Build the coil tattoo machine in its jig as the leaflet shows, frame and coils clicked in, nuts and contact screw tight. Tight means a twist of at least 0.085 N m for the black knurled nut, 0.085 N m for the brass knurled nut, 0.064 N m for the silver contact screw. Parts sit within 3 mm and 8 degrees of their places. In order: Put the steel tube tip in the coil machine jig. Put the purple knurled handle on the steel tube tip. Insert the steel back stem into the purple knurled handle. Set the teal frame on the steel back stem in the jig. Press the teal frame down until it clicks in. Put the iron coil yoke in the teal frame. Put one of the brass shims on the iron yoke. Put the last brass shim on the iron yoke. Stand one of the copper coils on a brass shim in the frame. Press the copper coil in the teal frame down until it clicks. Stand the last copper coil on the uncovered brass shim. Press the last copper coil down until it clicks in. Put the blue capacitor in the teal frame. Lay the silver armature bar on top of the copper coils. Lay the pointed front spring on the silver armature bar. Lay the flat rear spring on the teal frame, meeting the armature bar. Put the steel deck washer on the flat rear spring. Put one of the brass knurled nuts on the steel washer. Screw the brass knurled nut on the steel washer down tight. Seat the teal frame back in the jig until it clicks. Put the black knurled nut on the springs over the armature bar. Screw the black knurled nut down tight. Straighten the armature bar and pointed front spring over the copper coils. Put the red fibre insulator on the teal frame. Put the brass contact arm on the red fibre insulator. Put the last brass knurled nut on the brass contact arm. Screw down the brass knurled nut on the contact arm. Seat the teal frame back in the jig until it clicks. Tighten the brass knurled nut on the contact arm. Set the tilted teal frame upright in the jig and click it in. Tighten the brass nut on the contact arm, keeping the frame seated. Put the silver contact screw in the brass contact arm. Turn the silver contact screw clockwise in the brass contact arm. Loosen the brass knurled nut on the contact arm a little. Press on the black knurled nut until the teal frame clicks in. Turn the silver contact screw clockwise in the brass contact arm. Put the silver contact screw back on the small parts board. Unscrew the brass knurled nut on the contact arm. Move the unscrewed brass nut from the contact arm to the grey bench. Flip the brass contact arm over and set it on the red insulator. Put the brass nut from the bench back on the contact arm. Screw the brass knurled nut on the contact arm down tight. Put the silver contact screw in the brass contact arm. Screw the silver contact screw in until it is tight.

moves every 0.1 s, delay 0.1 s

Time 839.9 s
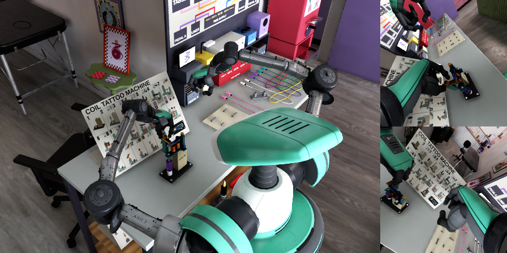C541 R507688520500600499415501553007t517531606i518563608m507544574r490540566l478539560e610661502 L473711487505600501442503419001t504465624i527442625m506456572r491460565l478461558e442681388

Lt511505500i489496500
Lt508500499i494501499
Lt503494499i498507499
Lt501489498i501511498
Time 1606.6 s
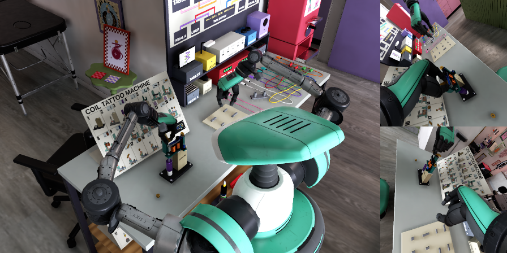C541 R534707531501600499402500480014t515526625i515568625m506543574r490540566l479539559e625682499 L477712483503600503430504429001t515465624i516444625m506455563r490457556l478458551e441678386

L500496500
L500496500
L500496500
L500495499
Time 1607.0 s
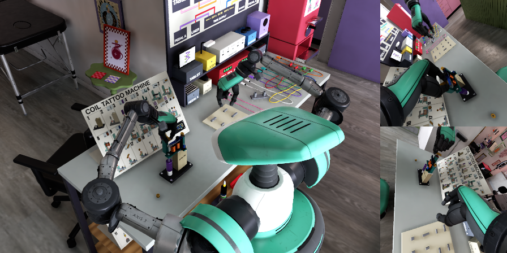C541 R534707531501600499402500480014t515526625i515568625m506543574r490540566l479539559e625682499 L477711483503600503430504429001t515465624i516444625m506455563r490457556l478458551e442677386

L500495499
L500496499
L500496500
L500496500
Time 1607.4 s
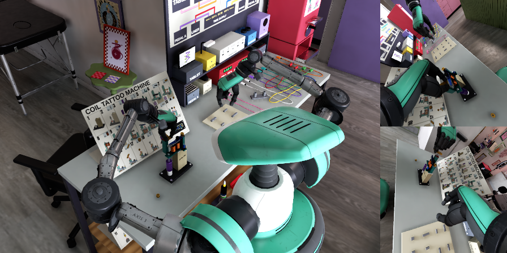C541 R534707531501600499402500480014t515526625i515568625m506543574r490540566l479539559e625682499 L477709483503600503430504429001t515465624i516444625m506455563r490457556l478458551e442676386

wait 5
L501500500
hold
hold
L500500499
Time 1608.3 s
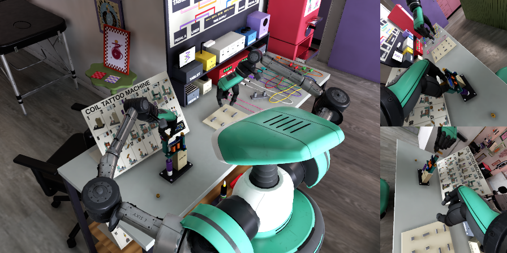C541 R534707531501600499402500480014t515526625i515568625m506543574r490540566l479539559e625682499 L477709483503600503430504429001t515465624i516444625m506455563r490457556l478458551e442676386

hold
hold
L499496498499499499500
L497493496496497498500
L494497493493493497500t503479492i503519493
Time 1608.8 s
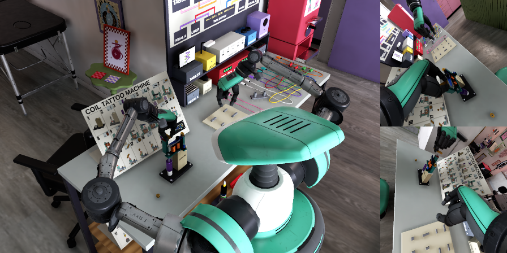C541 R534707531501600499402500480014t515526625i515568625m506543574r490540566l479539559e625682499 L477708483504600502430504428001t515465624i516444625m506455563r490457556l478458551e442676386

L493506490490491496500
L492511489488490495500e499497497
L491511489488490495500
L491508489488489495500
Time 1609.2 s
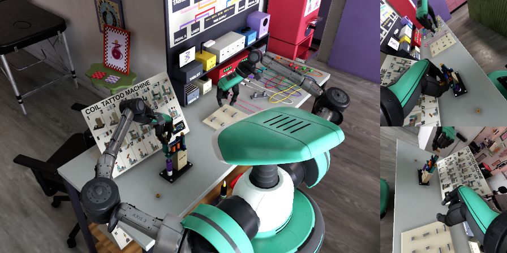C541 R534707531501600499402500480014t515526625i515568625m506543574r490540566l479539559e625682499 L475710478511599488440497420000t515464624i516443626m506455563r490457556l478458551e441675385

L491506489488489495500
L492505488488489495500
L492503489488489496500
L492503489488489496500
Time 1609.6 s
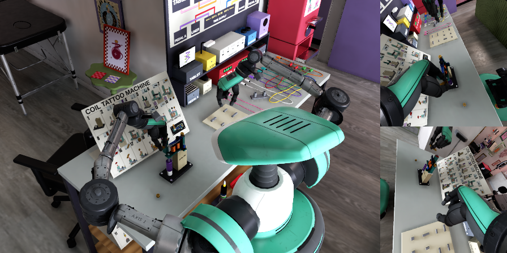C541 R534707531501600499402500480014t515526625i515568625m506543574r490540566l479539559e625682499 L471713473520595475452487413000t515464624i516443626m506455563r490457556l478458551e441675383

L492502490489489496500
L492503489489489495500
L493502489488489496500
L493502490488489496500
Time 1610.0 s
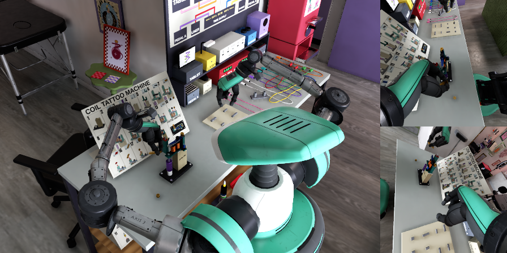C541 R534707531501600499402500480014t515526625i515568625m506543574r490540566l479539559e625682499 L469714468531588464465475410000t515464624i516443626m506455563r490457556l478458551e440675382

L493502490489488496500
L492502490489488496500e499496494
L492502489488489496500
L492501490488489496500t503480493i503520491
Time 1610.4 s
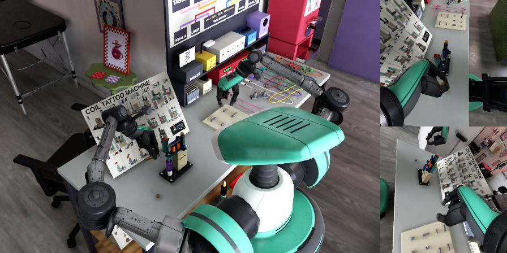C541 R534707531501600499402500480014t515526625i515568625m506543574r490540566l479539559e625682499 L466714464542580456478462410000t515464624i516443626m506455563r490457556l478458551e440674380

L493502490489488496500
L493502490489488497500
L493502490489489497500
L492501490489489497500
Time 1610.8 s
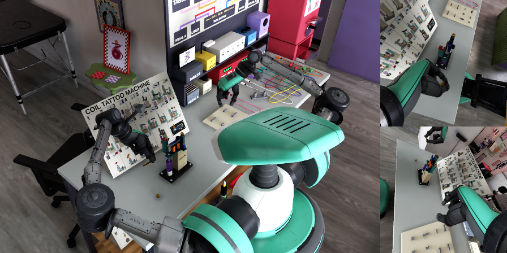C541 R534707531501600499402500480014t515526625i515568625m506543574r490540566l479539559e625682499 L464715460553570452490449415000t515465624i516444626m506455563r490457556l478458551e439674378

L492501491489488496500
L492502490488488496500
L492503490488488497500
L492502490488488497500
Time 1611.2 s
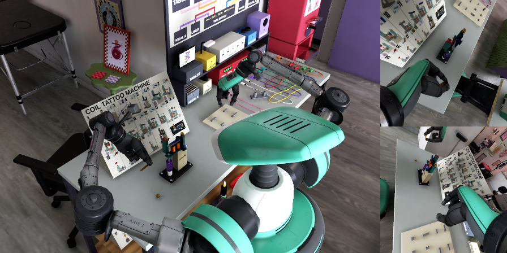C541 R534707531501600499402500480014t515526625i515568625m506543574r490540566l479539559e625682499 L461715456565559452501436423000t515465624i516444626m506455563r490457556l478458551e439674377

L492501491489488497500e499498496
L492502491489489497500e500496496
L492502491489489497500
L492502491489488497500
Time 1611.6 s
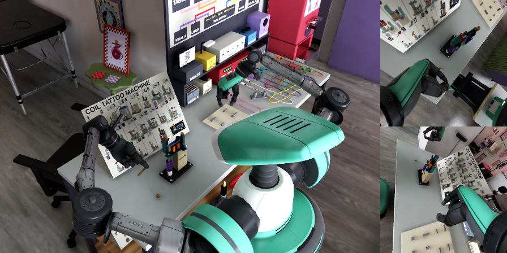C541 R534707531501600499402500480014t515526625i515568625m506543574r490540566l479539559e625682499 L458716452575549455510425435000t515465624i516444626m506455563r490457556l478458551e438674375

L493503490488488497500
L492502491488488497500
L492502491488489498500
L491502491489489498500
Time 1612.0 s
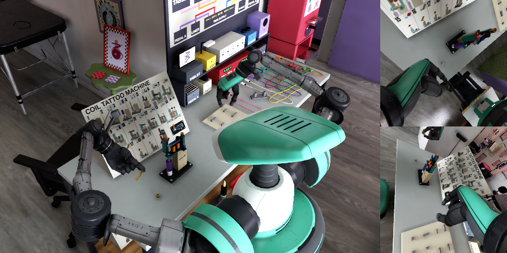C541 R534707531501600499402500480014t515526625i515568625m506543574r490540566l479539559e625682499 L455716449584539461516415450000t515465624i516444626m506455563r490457556l478458551e438674373

L492502490489489497500
L492502490489488497500
L492503491489489497500
L493502493490491498500
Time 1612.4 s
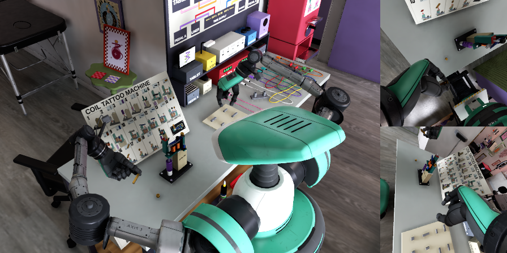C541 R534707531501600499402500480014t515526625i515568625m506543574r490540566l479539559e625682499 L452717445590530470520408467000t515465624i516444626m506455563r490457556l478458551e437674371

L495501495493493498500
L497500497496496499500
hold
hold
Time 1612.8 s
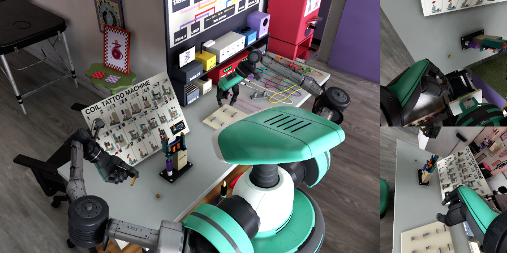C541 R534707531501600499402500480014t515526625i515568625m506543574r490540566l479539559e625682499 L450717444593526475520405477000t515465624i516444626m506455563r490457556l478458551e437675369

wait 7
Re500501500
Re500501500
R500504495t500501500i500498500
R499511486501498498500e503513498
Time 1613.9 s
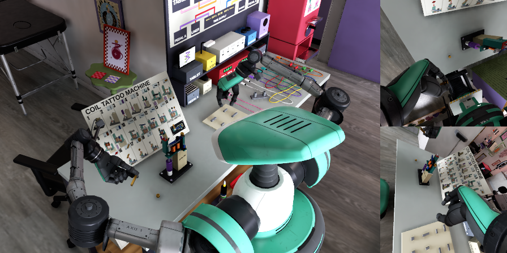C541 R534707531501600499402500480014t515526625i515568625m506543574r490540566l479539559e625682499 L450717444593526475520405477000t515465624i516444626m506455563r490457556l478458551e437675369

R497521475503497497500e501511500 Le500496500
R496528467504496496500
R494530462505494497500e492554499
R492533458505492497500
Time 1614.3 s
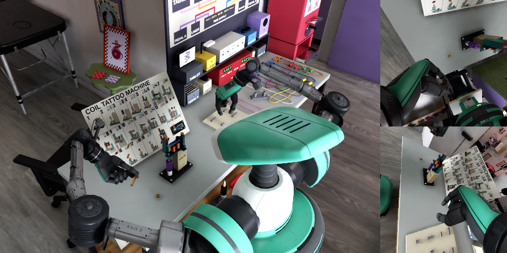C541 R533714523504600502403505476013t515527625i515566626m506543574r490540566l479539559e627687498 L450717444593526475520405477000t515465624i516444626m506455563r490457556l478458551e437673369

R483531451506487497500 L501500500
R478529448507484496500
R484524458507484497500e497481506
R486517464507484498500e489500508
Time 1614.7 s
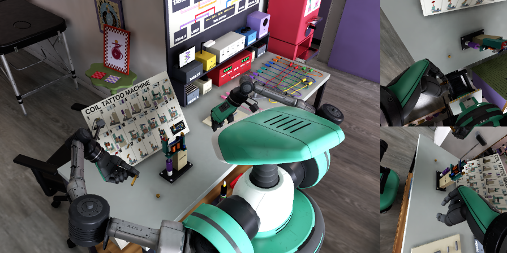C541 R528726506508599511408511463013t515527625i515566626m506543574r490540566l479539559e624699498 L450717444593526475520405477000t515465624i516444626m506455563r490457556l478458551e437674370

R486513469506484499500e479523509
R483510471507484500500
R483510472507484500500
R484507474508484500500
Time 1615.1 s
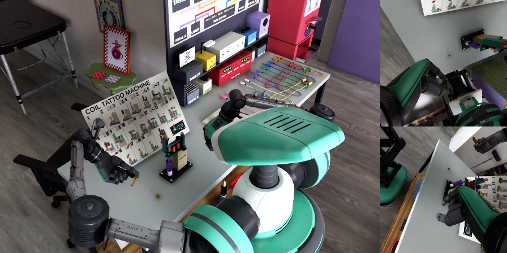C541 R521733491505597524420519443013t515527625i515566626m506543574r490540566l479539559e614707503 L451717444593526475520405477000t515465624i516444626m506455563r490457556l478458551e437674369

R486505475508484501500
R486503477509484501500
R487502478509484501500
R486502479509484501500
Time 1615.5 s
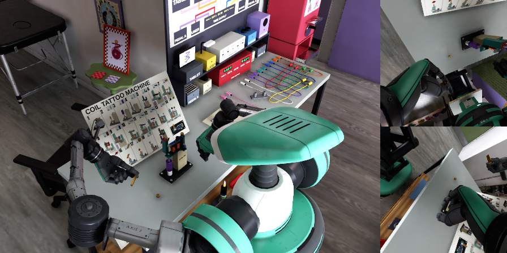C541 R515735483499594534433525430013t515527625i515566626m506543574r490540566l479539559e605713504 L450717444593526475520405477000t515465624i516444626m506455563r490457556l478458551e437674369

R486502479509484501500
R486501480510485501500
R486500482511485502500
R486499483511486502500
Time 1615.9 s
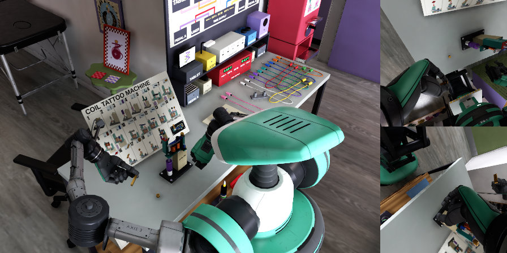C541 R509735474488588547451535420013t515527625i515566626m506543574r490540566l479539559e590718505 L450717444593526475520405477000t515465624i516444626m506455563r490457556l478458551e437674369

R487498483511486502500
R487498483511486502500
R486498483511486502500
R486499484511486502500
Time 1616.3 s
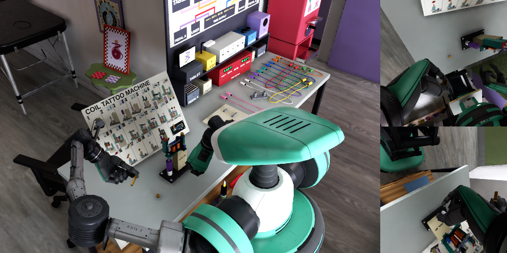C541 R503734469476580555464546419013t515527625i515566626m506543574r490540566l479539559e581719505 L450717444593526475520405477000t515465624i516444626m506455563r490457556l478458551e437674369

R486498485512486502500
R487497486512487503500
R487497486513487503500
R487497486513487503500
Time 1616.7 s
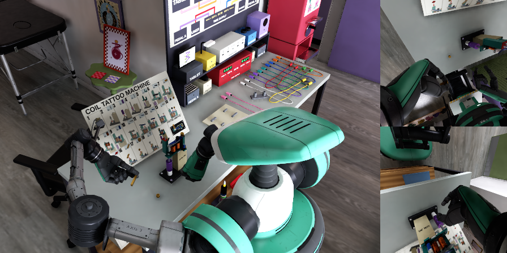C541 R497733463463569562478558422013t515527625i515566626m506543574r490540566l479539559e571719504 L450717444593526475520405477000t515465624i516444626m506455563r490457556l478458551e437674369

R487497486513488503500
R487496487513488503500
R487496487513487502500
R487496487513487502500
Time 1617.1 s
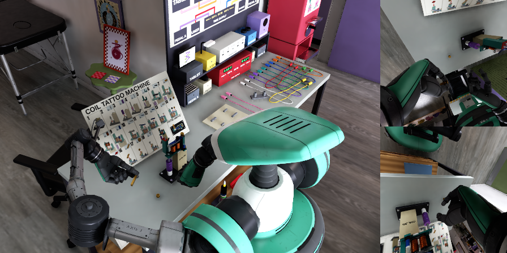C541 R491732457449555566488571431013t515527625i515566626m506543574r490540566l479539559e561717503 L450717444593526475520405477000t515465624i516444626m506455563r490457556l478458551e437674369

R486497487513488503500
R486496488513489503500
R487496489514489503500
R487495489514489503500
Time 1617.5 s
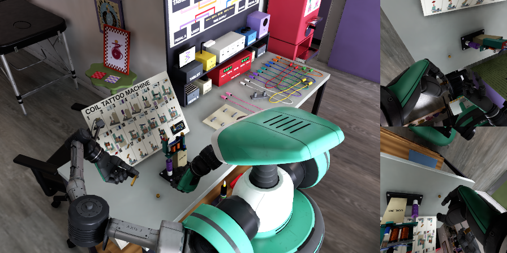C541 R485730452436541565496583444013t515527625i515566626m506543574r490540566l479539559e553714501 L450717444593526475520405477000t515465624i516444626m506455563r490457556l478458551e437674369

R487496489514489503500
R487496489514489503500
R487496490514488503500
R487495490514488503500
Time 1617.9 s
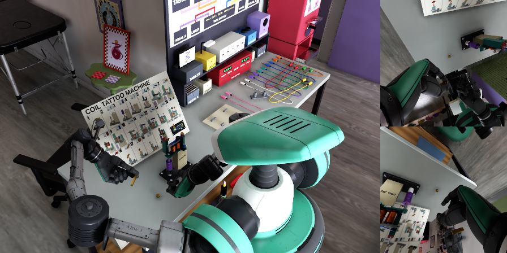C541 R479728448425525561499592461013t515527625i515566626m506543574r490540566l479539559e546710499 L450717444593526475520405477000t515465624i516444626m506455563r490457556l478458551e437674369

R486495490514489503500
R486495489514490504500
R487496490515490504500
R487496490515490503500
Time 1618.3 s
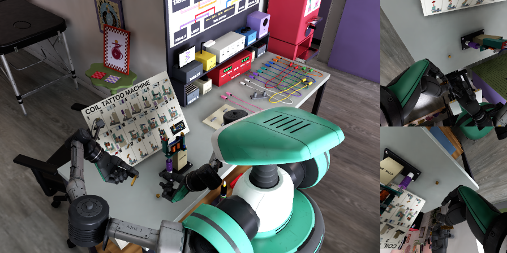C541 R473725444416510553499598481013t515527625i515566626m506543574r490540566l479539559e540705497 L450717444593526475520405477000t515465624i516444626m506455563r490457556l478458551e437674369

R487495491515490503500
R486494491515490503500
R487495491515490503500
R487495492514491503500
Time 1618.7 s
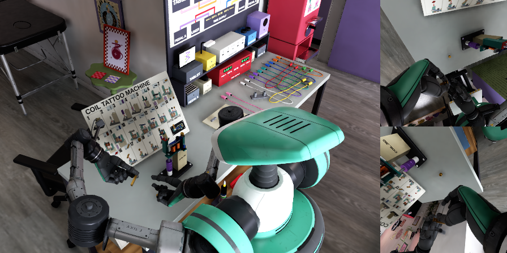C541 R467723439409496541496600502013t515527625i515566626m506543574r490540566l479539559e535699495 L450717444593526475520405477000t515465624i516444626m506455563r490457556l478458551e437674369

R488496492512492503500
R491496494510493503500e496497496
R494498496507495502500e499503498
R498499498
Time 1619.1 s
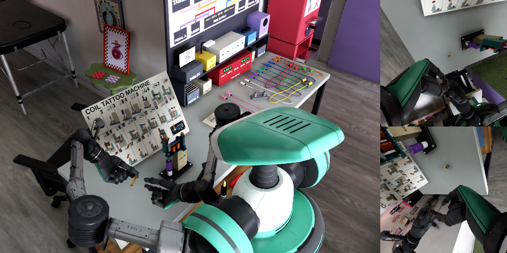C541 R462721436405485529490598518013t515527625i515566626m506543574r490540566l479539559e532695493 L450717444593526475520405477000t515465624i516444626m506455563r490457556l478458551e437674369

hold
hold
hold
R494499502t500501500i500499500
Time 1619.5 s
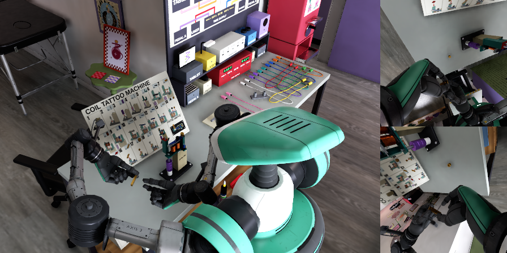C541 R462721435405484526489597521013t515527625i515566626m506543574r490540566l479539559e532696493 L450717444593526475520405477000t515465624i516444626m506455563r490457556l478458551e437674369

R488498503501500500500
R486497504
R488497503
R493498502500500499500
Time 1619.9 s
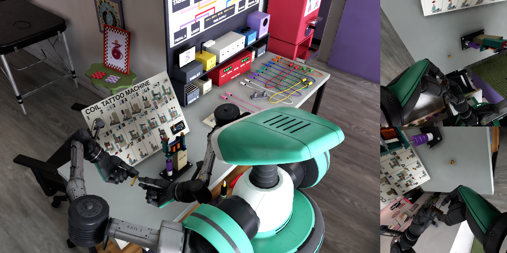C541 R457720436405484526489597522012t515528625i515566626m506543574r490540566l479539559e532696492 L450717444593526475520405477000t515465624i516444626m506455563r490457556l478458551e437674369

R497499501
hold
hold
R499499500
R498499500
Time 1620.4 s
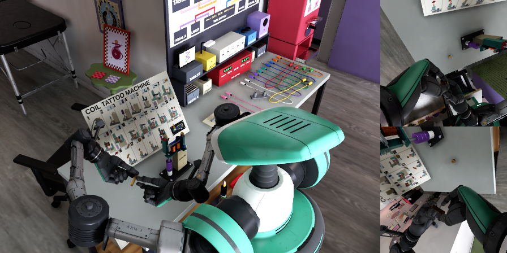C541 R456720437405484526490597522012t515528625i515566626m506543574r490540566l479539559e532695492 L450717444593526475520405477000t515465624i516444626m506455563r490457556l478458551e437674369

R496499501
R495499501
R495499502
R496499501500500501500
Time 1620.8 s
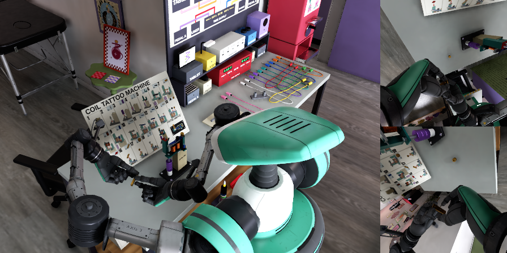C541 R454719437405484526490597522012t515528625i515566626m506543574r490540566l479539559e532695492 L450717444593526475520405477000t515465624i516444626m506455563r490457556l478458551e437674369

R496499501
R496499501
R497499501
hold
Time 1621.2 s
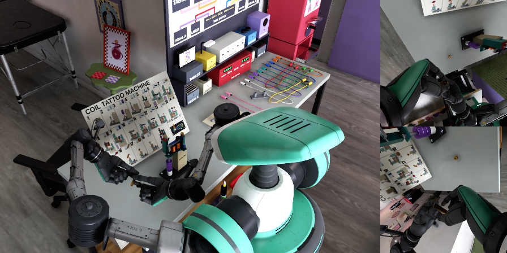C541 R453719438405484526489597522012t515528625i515566626m506543574r490540566l479539559e531695492 L450717444593526475520405477000t515465624i516444626m506455563r490457556l478458551e437674369

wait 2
Rt500506500i501494500
hold
Rt500506500i501494500
Rt499505500i500494500
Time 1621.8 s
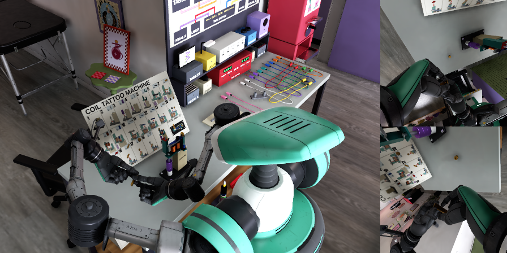C541 R452719438405484526489597522005t515532625i516562626m506543574r490540566l479539559e531695492 L450717444593526475520405477000t515465624i516444626m506455563r490457556l478458551e437674369

Rt499505500i500494500
Rt500502499i500498499
Rt501508497i501492497m500500499r500500499l500500499
Rt502515494i503486494m500500497r500500497l500500498
